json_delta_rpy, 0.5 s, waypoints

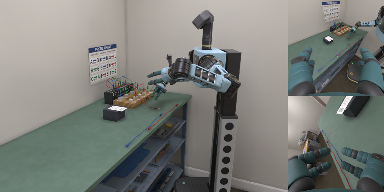R 382 -127 121, 43 80 -43, 35 -58 -74, 21, tips 19 -18 109, 19 19 109, -19 19 109, -19 -18 109. L 361 461 392, 31 -86 -40, -94 -34 0, 112, tips 19 66 131, 19 -66 131, -19 -66 131, -19 66 131. Base. Camera 443 1759 685, 1 -96 -28, -100 -1 0

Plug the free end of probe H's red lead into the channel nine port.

{"right": {"position": {"x": -50.2, "y": -10.4, "z": -35.8}, "rotation": {"roll": -33.5, "pitch": 32.2, "yaw": -5.9}, "index": {"index_x": 0.0, "index_y": 0.4, "index_z": 0.2}, "middle": {"middle_x": 0.0, "middle_y": 0.4, "middle_z": 0.2}, "ring": {"ring_x": 0.0, "ring_y": -0.7, "ring_z": 0.4}}, "left": {"position": {"x": 0.1, "y": -0.1, "z": 0.1}, "thumb": {"thumb_x": 0.0, "thumb_y": 0.1, "thumb_z": 0.0}}, "base": {"forward": -0.1, "left": -0.8, "turn_left": 0.0}}
